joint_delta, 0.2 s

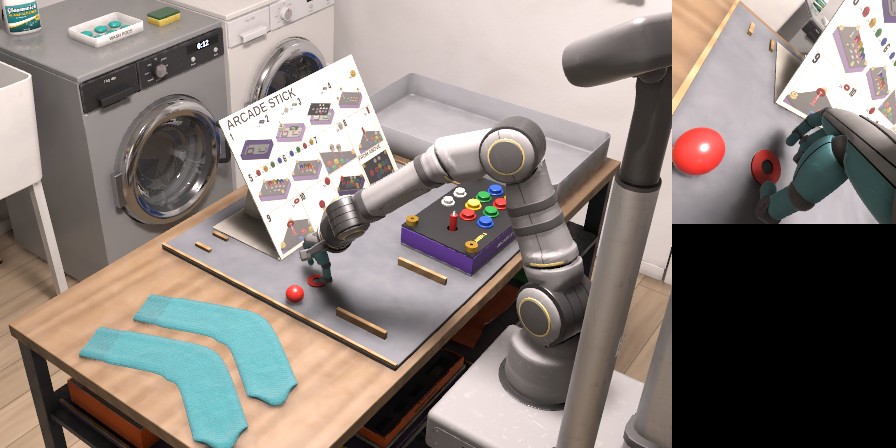R joints 17 21 32 113 -67 36 91, 522 35 31, 0 0 -100, 88 -47 0, 30, tips 13 10 94, 13 69 94, 5 37 61. Torso joints 500. Base. Camera -305 1063 1023, 50 -66 -55, -79 -61 1

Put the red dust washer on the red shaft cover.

R483522481505459489543499t500502498i500499499m500500500 B500500500
